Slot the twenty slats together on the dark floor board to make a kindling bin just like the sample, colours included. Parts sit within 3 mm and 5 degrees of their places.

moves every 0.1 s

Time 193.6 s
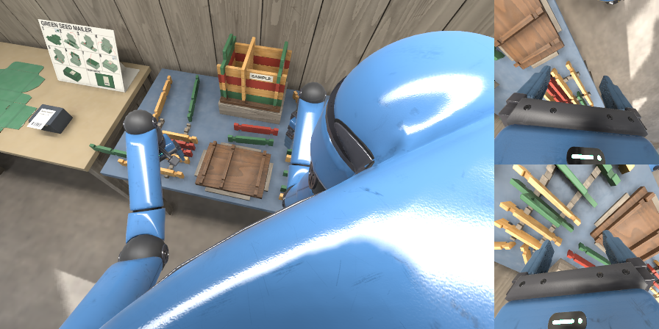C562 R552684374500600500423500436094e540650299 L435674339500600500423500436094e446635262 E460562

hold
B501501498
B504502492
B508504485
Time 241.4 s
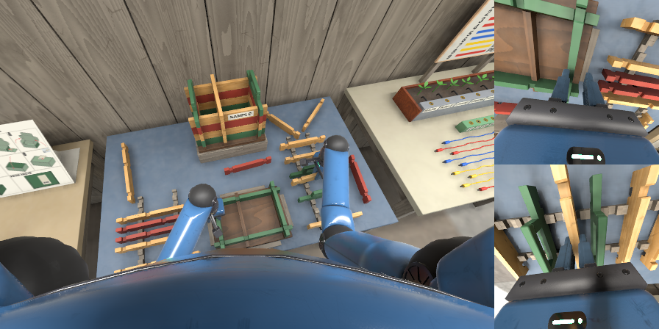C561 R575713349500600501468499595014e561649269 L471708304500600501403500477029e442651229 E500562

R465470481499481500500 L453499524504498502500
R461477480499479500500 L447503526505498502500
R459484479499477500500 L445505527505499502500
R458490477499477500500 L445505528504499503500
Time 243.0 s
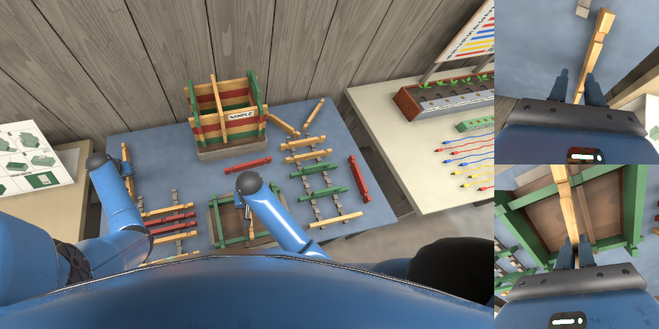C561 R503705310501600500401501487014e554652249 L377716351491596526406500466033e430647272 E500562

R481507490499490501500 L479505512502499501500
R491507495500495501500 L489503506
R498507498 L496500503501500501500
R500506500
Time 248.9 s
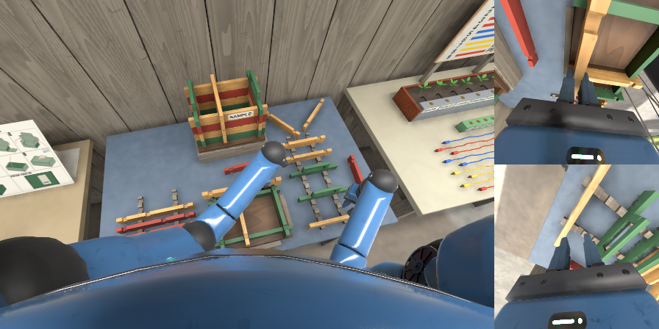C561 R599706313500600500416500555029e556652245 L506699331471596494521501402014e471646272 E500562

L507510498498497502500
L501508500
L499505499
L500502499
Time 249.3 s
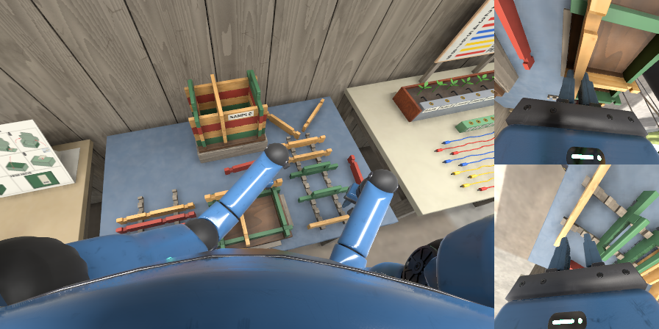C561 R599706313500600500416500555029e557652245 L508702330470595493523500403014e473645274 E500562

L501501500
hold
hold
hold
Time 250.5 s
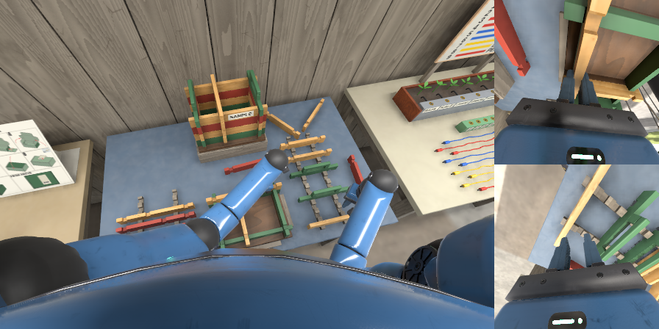C561 R599706313500600500416500555029e557652245 L508709330469595493523500403014e474644274 E500562

L500502500
hold
L500500500
hold
L500500500500500500514
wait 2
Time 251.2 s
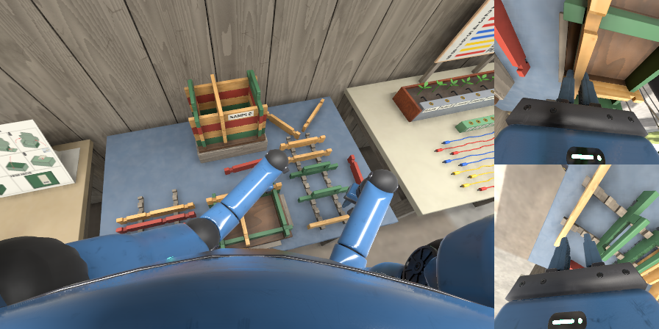C561 R599706313500600500416500555029e557652245 L508710330469595493523500403021e474644274 E500562

hold
hold
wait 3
R500498500 L499490500499503499500
R500496500 L497482501498506499500
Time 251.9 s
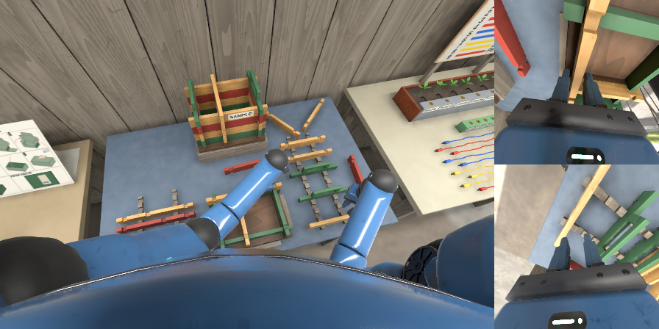C561 R599706313500600499416500555029e557652245 L508708330470595493521499402028e473645274 E500562

L490483502496514498500
L484487504493524496505
L480492506491532495500
L477497507490536495500
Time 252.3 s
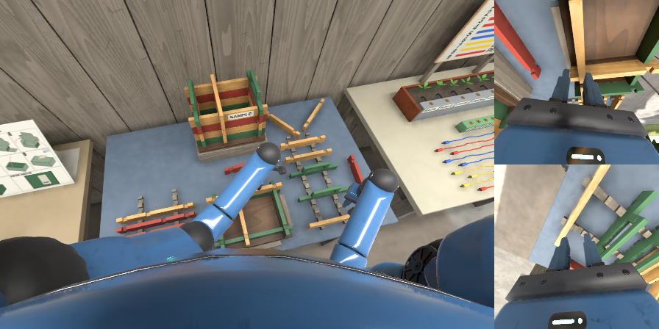C561 R599705313500600500416500555029e557652246 L502702332473596494487490401028e469646272 E500562

L476500508490538495500
L477502507491538495500
L477503507491538495500
L477504507491539495500
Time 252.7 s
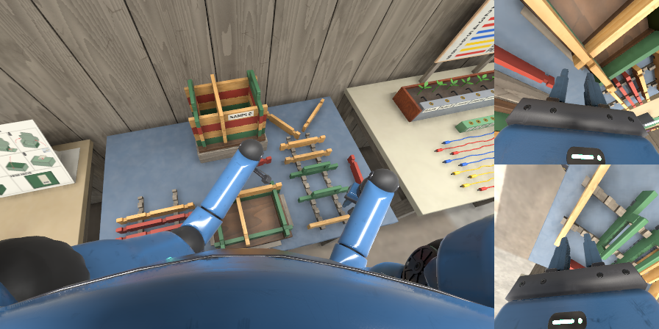C561 R599705313500600500416500555029e557652245 L491703335477597494434480428033e463648270 E500562

L477505507492539495500
L476505507493539495500
L476505507494539496500
L477505507494539496500
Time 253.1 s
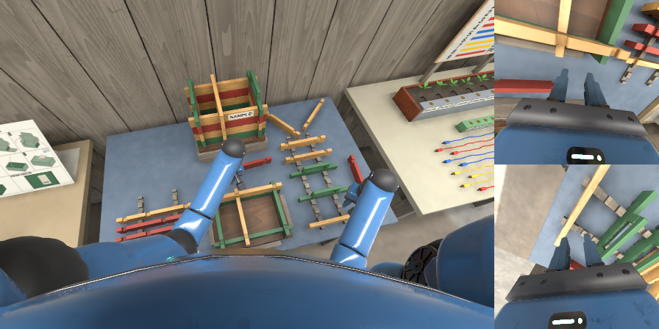C561 R599705313500600500416500555029e557652246 L481705338482598495404481480033e459649268 E500562

L477505508494539496500
L477505507494539496500
L477505507495539496500
L477504507495539496500
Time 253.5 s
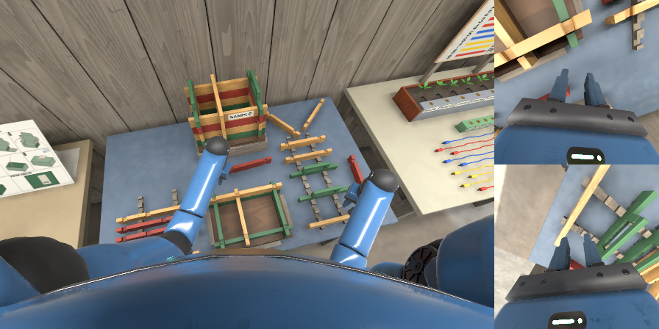C561 R599705313500600500416500555029e557652246 L470708342486599496409489540033e455650267 E500562

L477504508496540496500
L477505508497540496500
L476505507497539496500
L476505507497539496500
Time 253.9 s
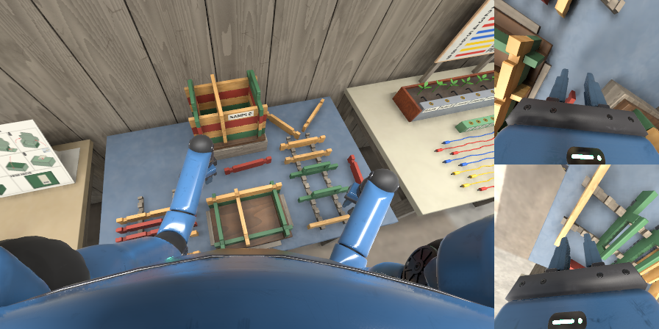C561 R599705313500600500416500555029e557652246 L460710345491600498448497585033e453650267 E500562

L477505507497540496500
L477504507498540497500
L477504507499539497500
L477505507500539497500
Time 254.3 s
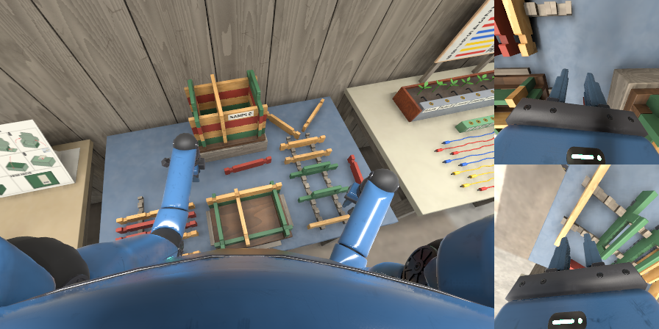C561 R599705313500600500416500555029e557652245 L449712348496600498506502600033e450649269 E500562

L477505507500539497500
L478504506500537497500
L483503505500529498500
L489502503500519499500
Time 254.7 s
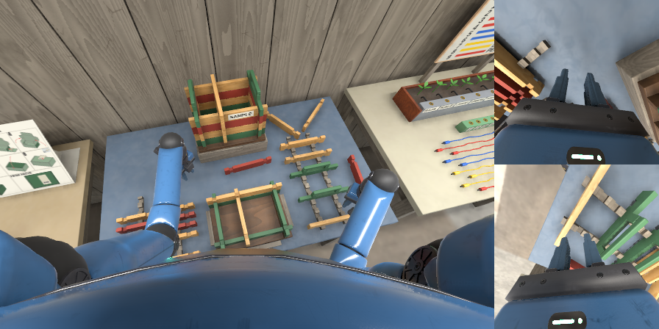C561 R599705313500600500416500555029e557652246 L440714351500600499556501583033e447649272 E500562

L495500502501509499500
hold
hold
L500500499500500501500
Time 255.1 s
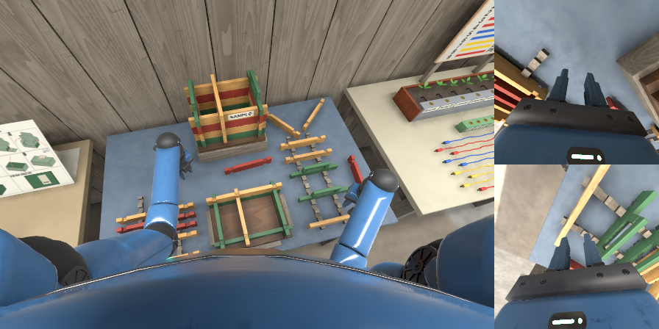C561 R599705313500600500416500555029e557652246 L439714352501600500562500578033e446649272 E500562

L500500500
B500499502
B499496509
B498491519
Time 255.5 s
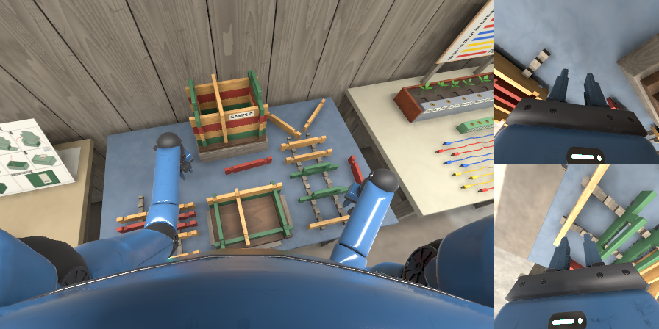C562 R599705313500600499416501555029e557652245 L439714351500600500562500578033e447648272 E500562

B497486530
B497481539
B496477547
B495474555
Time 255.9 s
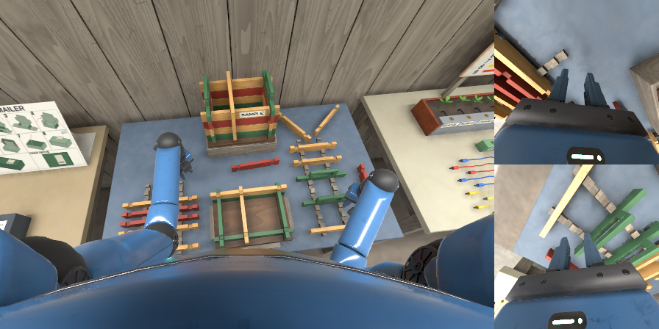C561 R599705313500600500416500555029e557652246 L439714352500600500562500578033e447649272 E500562

B495471563
B495468568
B495466572
B495465575
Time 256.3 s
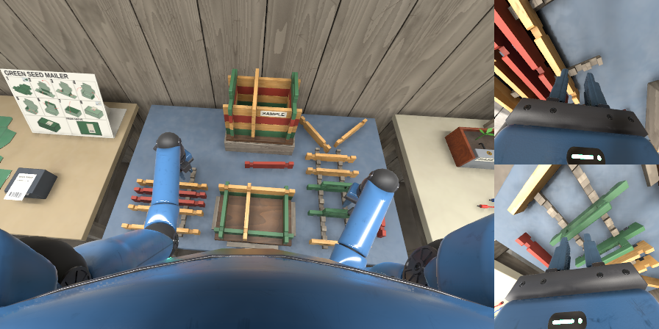C561 R600705313500600500416501555029e557652246 L439714352500600500562500578033e447649272 E500562

B495464577
B494463578
B494463578
B495465575
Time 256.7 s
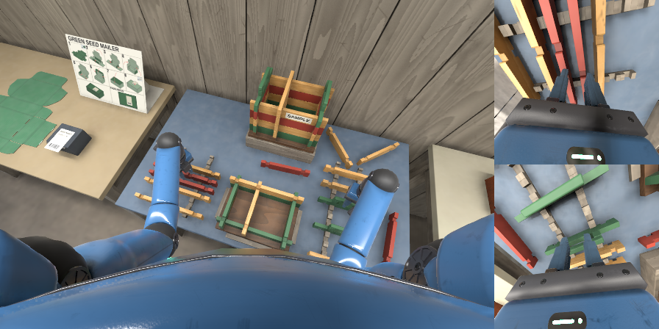C561 R599705313500600500416500555029e557652246 L439714352500600500562500578033e447649272 E500562

B495467571
B495469566
B495471561
B496475553
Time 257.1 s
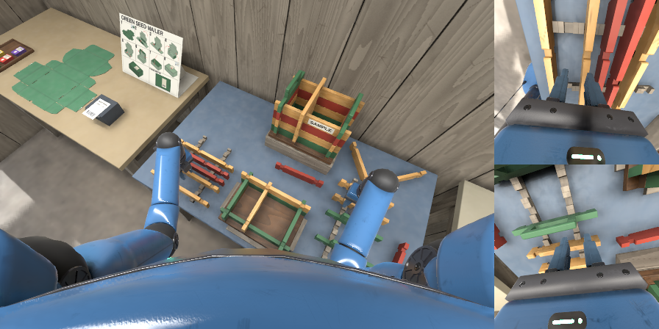C561 R599705313500600499416500555029e557652246 L439714352500600500562500578033e447649272 E500562

B496479544
B497483536
B498488527
B499493517
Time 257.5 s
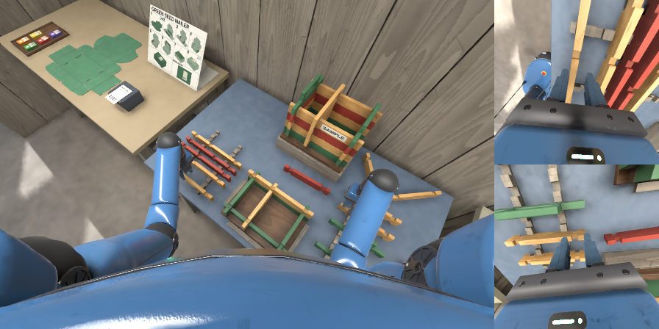C561 R599705313500600500416500555029e556652246 L439714352500600500562500578033e446649273 E500562

hold
hold
hold
hold
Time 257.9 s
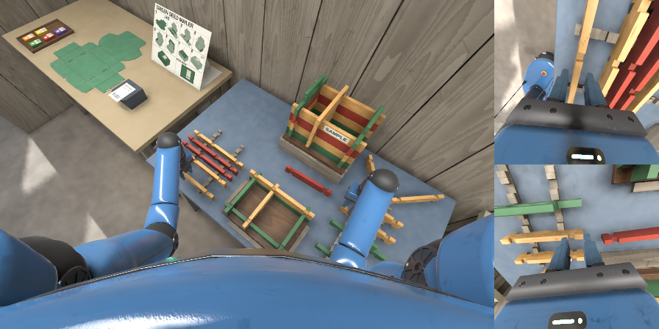C561 R599705313500600499416501555029e557652245 L439714351500600500562500578033e447649272 E500562

hold
hold
L502505499500501500500
L503511498
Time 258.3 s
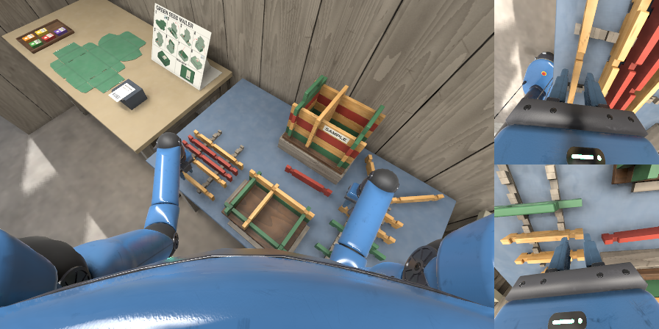C561 R599705313500600500416500555029e557652246 L439715351500600500563500578033e446649272 E500562

L502513498
L501513500
L500513500
L500513500
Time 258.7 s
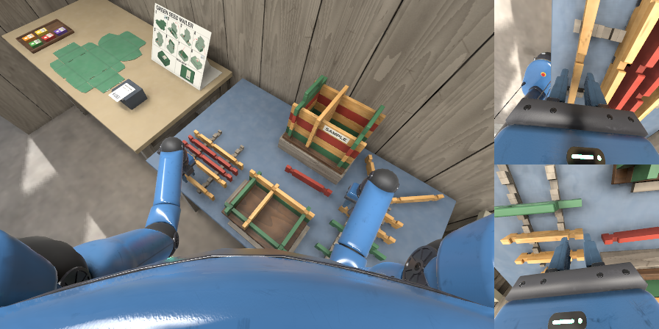C561 R599705313500600500416500555029e557652246 L440721351500600500563500578033e447648273 E500562

L500511500
L500509500
hold
L500501500
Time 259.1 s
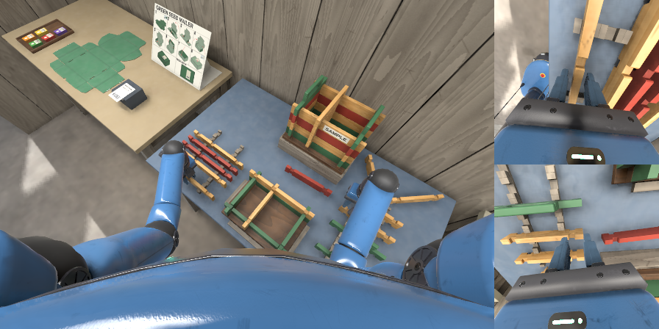C561 R599705313500600500416500555029e557652245 L440725351500600500563500578033e447648274 E500562

L500500500500500500467
hold
hold
hold
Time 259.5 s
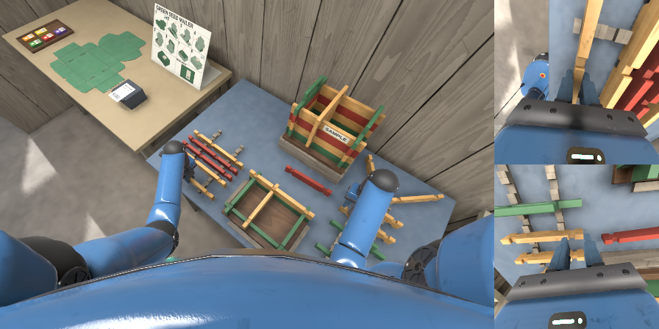C561 R599705313500600500416500555029e557652246 L440725351500600500563500578014e447648274 E500562

hold
hold
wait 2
R509501502500503499500 L501490499
R521503504500508497500 L503479497
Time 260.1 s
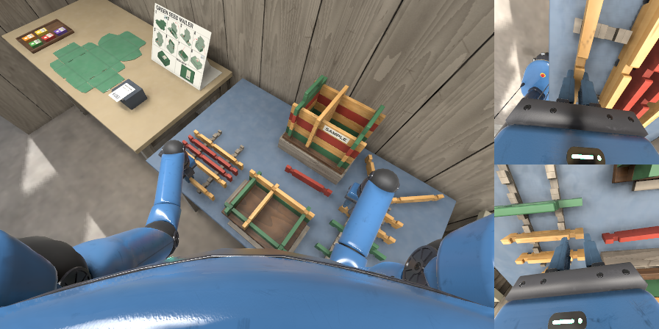C561 R601706313501600500417501556029e557652246 L440724351500600500563500578014e447648273 E500562

R535505507501513495500 L512469491
R547507510502518494504 L523462483
R554507511502520494500 L532460476
R556507511502521493500 L538464471
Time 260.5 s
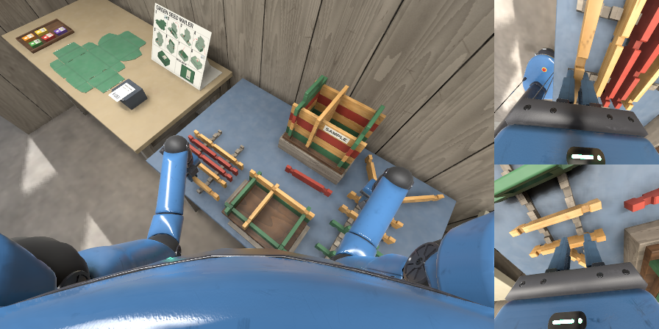C561 R620708317509600500434506575029e565652255 L449708344500600500563500578014e449651264 E500562

R555507511503521492500 L543475467
R555507511504521492500 L546486464
R555507512505520492500 L548494463
R554507512505520493500 L549498462
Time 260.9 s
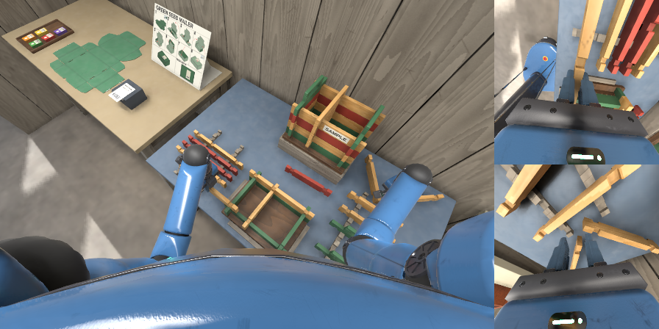C561 R645712322520598501462507592033e577648265 L469700329499600500563500578014e451652252 E500562

R553507511506520493500 L549499462
R550507510506518493500 L549499462
R537507508504514495500 L549500463
R524506506503509496500 L548500463
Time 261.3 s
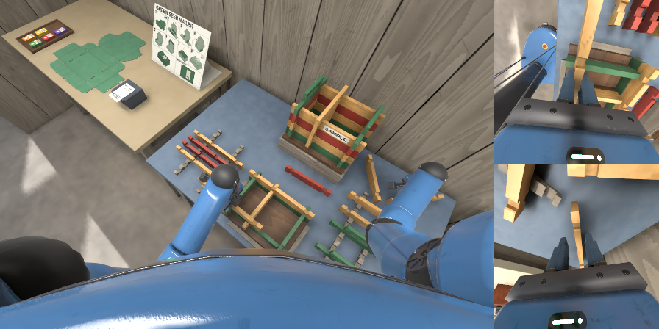C561 R665716326528596501489502599033e590641274 L490700312499600500563500578014e448652245 E500562

R512504503502504498500 L547500463
R504501501501502499500 L544500465
L534502474
R500500500 L523504483
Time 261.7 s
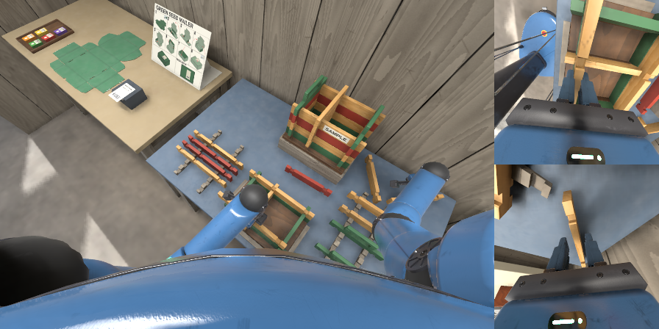C561 R669717327531595502493500600033e592640276 L508700298499600500563500578014e449652246 E500562

L512506492
L503507497
L500505499
L500502500
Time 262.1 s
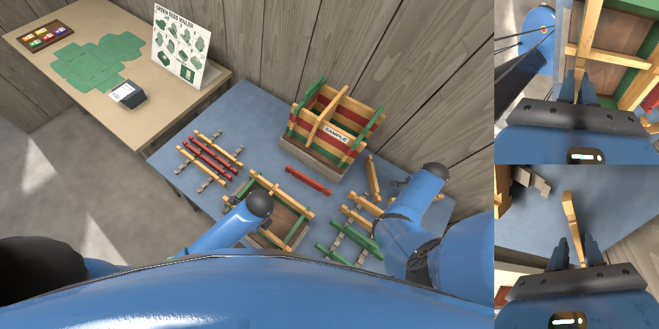C561 R669717327531595502493500600033e592640276 L511703296500600500563500578014e449652246 E500562

L500501500
L500500500
hold
hold
R499505499 L499503500501501500500
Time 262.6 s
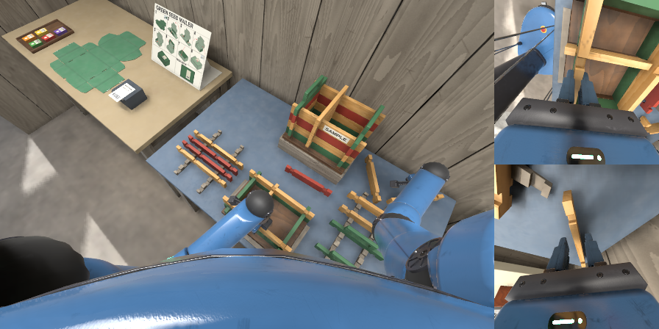C561 R669717327531595502493500600033e592640276 L511703296500600500563500578014e449652246 E500562

R499511499 L499506500
R499515499 L499508500
R500517500 L500509500
R500515500 L500510500
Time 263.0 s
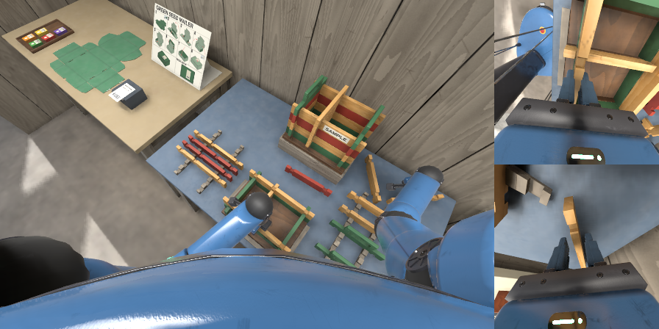C561 R669723327531595502493500600033e594638278 L511707296500600501564500577014e449652246 E500562

R500510500 L500510500
R499505500 L500508500
L500506500
L500503500
